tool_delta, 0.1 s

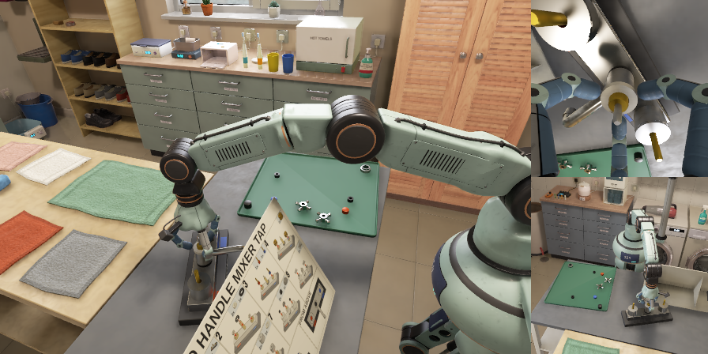R -188 637 593, 1 100 -4, -48 5 88, 44, tips 0 -31 132, 26 14 132, -26 15 132. Base. Camera 738, -3 59 81, 100 5 0

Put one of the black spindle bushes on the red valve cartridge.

R493505476500500501501t500500500i500500500m499501501
